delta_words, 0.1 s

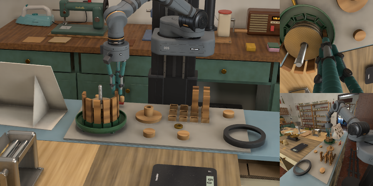R -85 730 1718, 1 100 0, 93 -1 38, 14. Camera 894, 0 40 92, 100 -1 0

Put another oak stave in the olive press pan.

R right 1 down 5 close 6
